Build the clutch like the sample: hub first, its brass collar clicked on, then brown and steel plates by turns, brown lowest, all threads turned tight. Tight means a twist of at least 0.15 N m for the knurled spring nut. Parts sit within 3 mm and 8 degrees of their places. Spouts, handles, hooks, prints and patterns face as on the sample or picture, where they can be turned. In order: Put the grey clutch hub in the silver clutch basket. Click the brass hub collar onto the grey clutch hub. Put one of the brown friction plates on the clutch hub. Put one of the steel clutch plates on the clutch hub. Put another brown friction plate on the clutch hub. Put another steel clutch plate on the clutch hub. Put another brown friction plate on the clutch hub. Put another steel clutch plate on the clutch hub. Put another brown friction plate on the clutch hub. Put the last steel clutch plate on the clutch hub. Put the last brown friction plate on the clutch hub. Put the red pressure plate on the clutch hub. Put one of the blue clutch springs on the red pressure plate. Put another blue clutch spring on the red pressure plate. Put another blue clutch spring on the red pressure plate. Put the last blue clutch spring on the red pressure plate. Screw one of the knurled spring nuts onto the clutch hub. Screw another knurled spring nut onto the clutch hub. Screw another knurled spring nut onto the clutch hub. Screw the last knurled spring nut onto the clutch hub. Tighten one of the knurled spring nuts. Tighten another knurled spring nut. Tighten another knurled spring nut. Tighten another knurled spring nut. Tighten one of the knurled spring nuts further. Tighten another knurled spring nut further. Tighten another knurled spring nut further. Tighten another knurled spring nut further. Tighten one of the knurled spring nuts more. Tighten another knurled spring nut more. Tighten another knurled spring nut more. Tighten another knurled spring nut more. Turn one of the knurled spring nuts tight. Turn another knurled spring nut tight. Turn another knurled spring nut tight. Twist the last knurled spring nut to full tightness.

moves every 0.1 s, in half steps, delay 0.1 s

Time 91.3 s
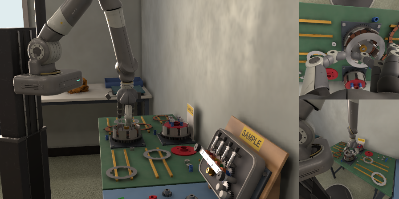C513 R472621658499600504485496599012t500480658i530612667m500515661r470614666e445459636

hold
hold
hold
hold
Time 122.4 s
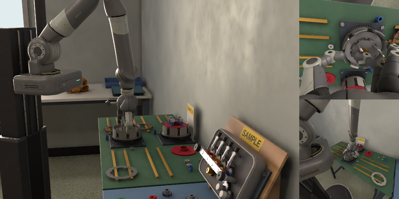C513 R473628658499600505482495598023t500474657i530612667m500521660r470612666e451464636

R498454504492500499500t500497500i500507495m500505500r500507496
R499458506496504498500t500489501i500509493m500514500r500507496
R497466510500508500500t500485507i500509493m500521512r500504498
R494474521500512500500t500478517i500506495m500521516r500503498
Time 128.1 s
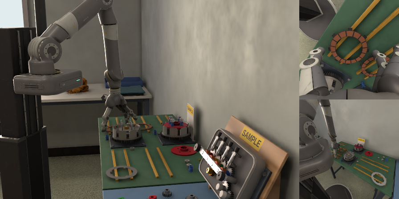C513 R453640717501600500566499575149t500412676i530624657m500585678r470625657e440474701

R498518500
R500510500
hold
hold
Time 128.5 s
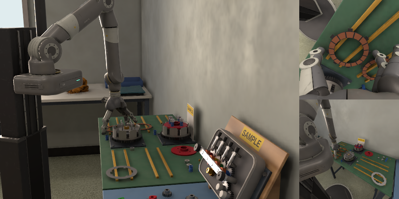C513 R453644718500600500566499575149t500412676i530624657m500585678r470625657e441477703

Rt500505500m500496500
Rt500513500m500488500
Rm500488500
Rt500511501m500496500
Rt500498501m500497501
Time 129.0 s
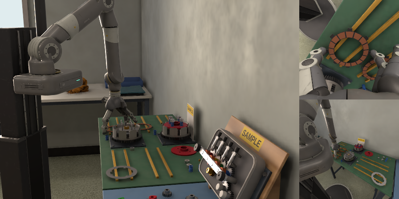C513 R452643717500600500566500575134t500419675i530624657m500577678r470625657e441477703

Rt500501502i500496504m500491502r500496504
Rt500502502i500493506m500488503r500493506
Rt500505502i500493506m500490502r500493506
R498502498t500507501i500492506m500489501r500492506
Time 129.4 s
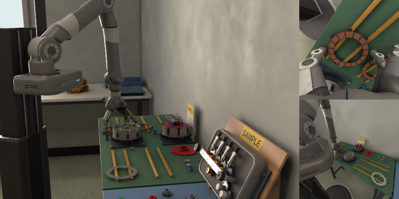C513 R453643718500600500566499575134t500418676i530621660m500575678r470622660e441477703

Ri500492506m500490501r500492506
Ri500492506r500492506
R498500498i500492505r500492505
R498494498i500492505r500492505
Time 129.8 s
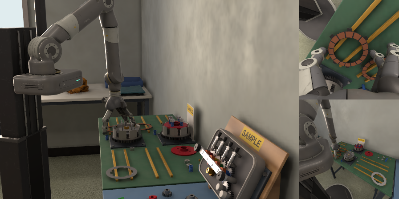C513 R453643718500600500566499575134t500418676i530612667m500575678r470612667e441477703

R500488500i500492504r500492505
R500482500i500492504r500492505
R500476498
R500464496i500493503r500496502
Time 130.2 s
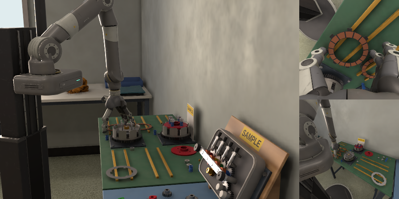C513 R453641718501600501566499575133t500418676i530602673m500575678r470603673e440475702

R502450496500498500500
R503430494
R503414488500498500500t500507502r500498501
R508408475500496500500
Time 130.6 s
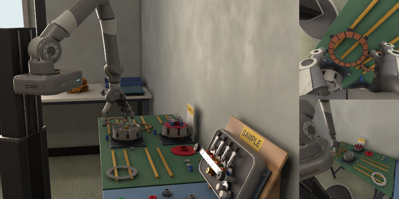C513 R453630717501600501566499575134t500418675i530595676m500575678r470599675e436465695

R515416459498496502500
R527442436498496502500
R535468415500496502500
R536488403500496502500
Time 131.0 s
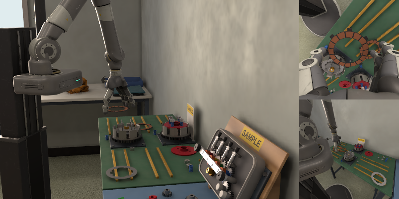C513 R456612708501600501563499578133t500418676i530595676m500575678r470598675e430452677

R538498403
R536502405498498500500
R537506409498496500500
R530516425
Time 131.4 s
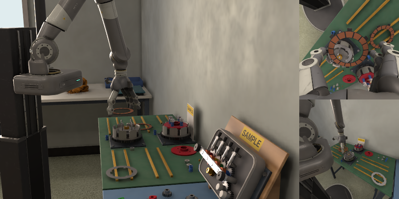C513 R464611686500600501561499579133t500418676i530595676m500575678r470598675e434451662

R521526444500498500500
R515536463
R510540475498498498500
R507534485
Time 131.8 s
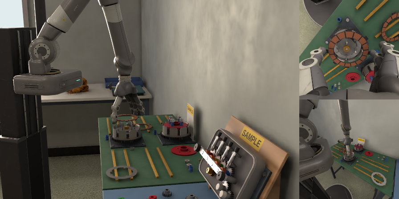C513 R469617673500600501559499580133t500418676i530595676m500575678r470598675e441454655

R503522492
R500510496
R500502498
hold
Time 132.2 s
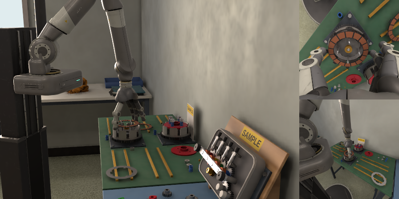C513 R471622671500600500559499581133t500418676i530595676m500575678r470598675e445458657

hold
hold
hold
hold
R500508500502500500500
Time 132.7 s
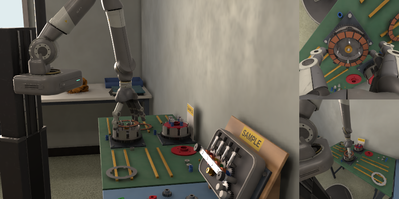C513 R471622671501600500559499581133t500418676i530595676m500575678r470598675e445458657

R500516500502500502500
R500520500
R502520500
R500520500
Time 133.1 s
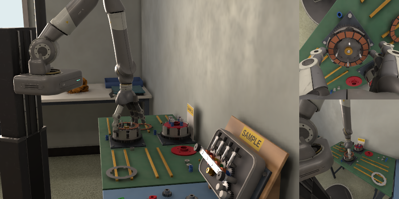C513 R471626671500600501559499581133t500418676i530595676m500575678r470598675e448460657

R500518500
R500514498
R500512498
R500506500
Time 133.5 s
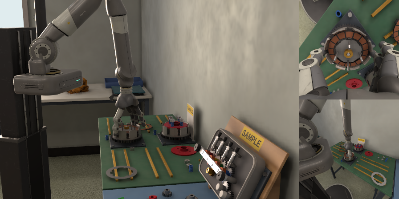C513 R471630671500600501559499581133t500418676i530595676m500575678r470598675e451464659

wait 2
Rt500505501m500492501
Rt500502501m500497501
Rt500499500m500501500
Rt500498500m500502500
Rt500497500m500503500
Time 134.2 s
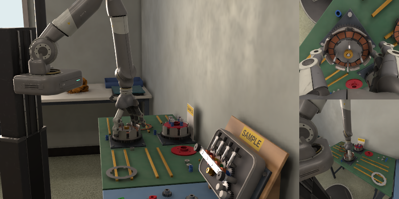C513 R471630671500600501559499581135t500418676i530595676m500576678r470598675e451464659

Rt500496501m500504500
Rt500496500i500514493m500507500r500513492
Rt500499500i500517491r500520488
Ri500517490r500520487
Ri500516489r500514490
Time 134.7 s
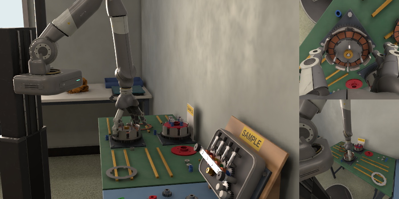C513 R471630671500600501559499581148t500413676i530608669m500585678r470613667e451464659

Ri500513490r500508493
Rt500499500i500509493
Rr500504496
Ri500502498
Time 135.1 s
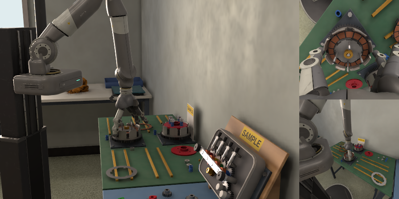C513 R471630671500600501559499581149t500413676i530624658m500585678r470620661e451464659

hold
R500498500
R500490500502500498500
R498480500504500496500
R498464498
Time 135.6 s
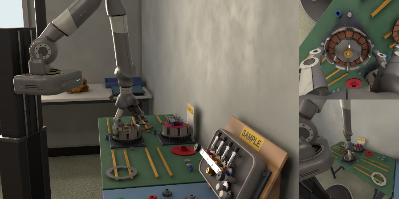C513 R471629671501600502559498581149t500413676i530624657m500585678r470620661e451464659

R500454498t500504500m500495500
R500448496500496500500t500512500m500488500
R501446492500492500500t500512500m500488500
R501446488500490500500t500509500m500488500
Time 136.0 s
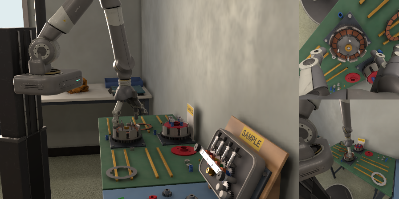C513 R471618670502600503557496582132t500420676i530624657m500576678r470620661e443456654

R501448484500490500500t500506500m500488500
R500458472500488500500t500505500m500488500
R501470460500488502500t500506499m500488500
R502488450500488502500t500508499m500488500
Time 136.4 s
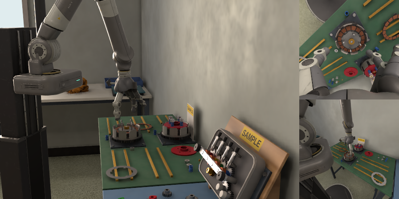C513 R471608665502600503549496587110t500428676i530624657m500561678r470620661e433449646

R503506446500488500500t500509499m500488500
R502514446500490500500t500509500m500488496
R501514446500492500500t500509500m500488491
R501514444500490500500t500510500m500487483
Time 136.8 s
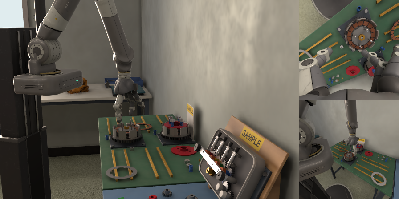C513 R471609653502600503542496591085t500437676i530624657m500546676r470620661e432449637

R501516444500490500500t500510500m500488486
R503516446498490500500t500510500m500489492
R502514446498490500500t500512493m500490498
R502514446500490500500t500512488m500494499
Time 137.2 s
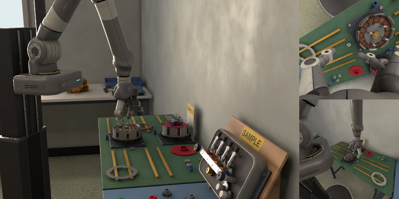C513 R471612641501600503534496594058t500449676i530624657m500530660r470620661e433452629

R502514446500490500500t500512485m500495500
R501514444498492500500t500512488m500496500
R502514446498492500500t500509493
R500514448500490500500t500507497
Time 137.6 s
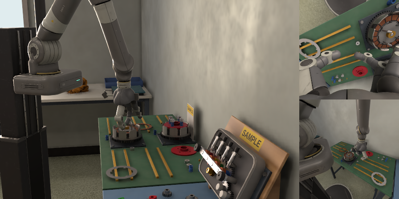C513 R472615630501600504528496596037t500464661i530624657m500524660r470620661e434454620

R501514444500490498500t500505500
R501516444500490498500t500505501
R502516446498490500500t500503500m500498499r500504496
R501514446498490500500t500504499i500496504m500495498r500501499
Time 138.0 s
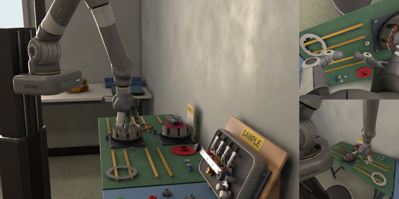C513 R472619616501600504519496598027t500472658i530624657m500522660r470620661e433458610

R502514446500490500500t500500499i500501500m500499500r500504496
R501514444500490500500t500502499i500498502m500498499r500503497
R501514444500492500500t500502500i500501499m500503501r500505496
R503514446498490500500t500502501
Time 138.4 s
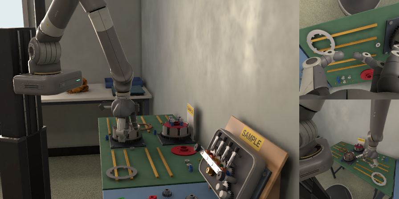C513 R472622604500600504512496599023t500474657i530623659m500520659r470619662e431462601

R502514448498490500500i500502498
R502514448500490500500r500504496
R501514444500490498500i500503497
R501516444500492500500r500503497
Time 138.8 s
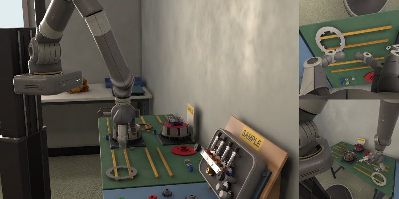C513 R473625592500600504503496600024t500475658i530622659m500522660r470622659e429467593

R502514446498490500500r500503497
R501514446498490500500
R502514446500490500500
R502514446500490500500
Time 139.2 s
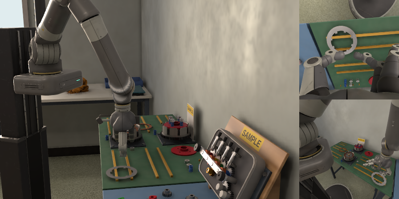C513 R473629580499600504496496600024t500475658i530622659m500522660r470621661e426472585

R502516446500490498500r500503497
R502518450498490498500
R500522454498492500500
R501526462500492500500r500503497
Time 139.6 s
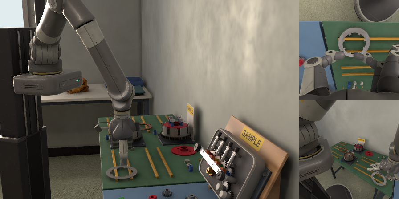C513 R473633568500600504488496599024t500475658i530622659m500522660r470620662e423478578

R501526470500492500500
R500524480498494500500r500503497
R499520490498496500500r500506494
R502510496
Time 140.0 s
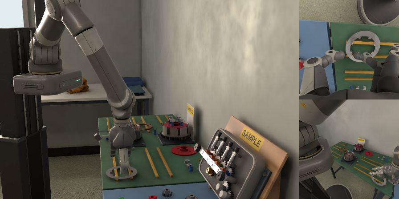C513 R473638562499600504483496598024t500475658i530622659m500522660r470618663e423485574

R502502498
hold
hold
hold
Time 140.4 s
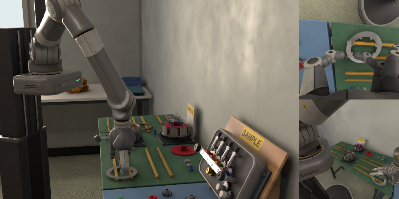C513 R473639562499600503482497598024t500475658i530622659m500522660r470619662e424486573

hold
hold
R500508500
R500518502
R500524502
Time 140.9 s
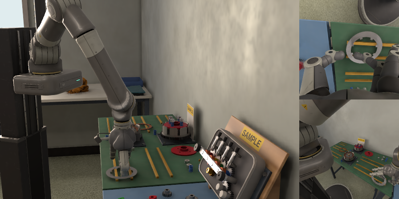C513 R474640562499600503482497598024t500475658i530622659m500522660r470619662e424486573

R500526500
R500522498
R498518500
R500510500
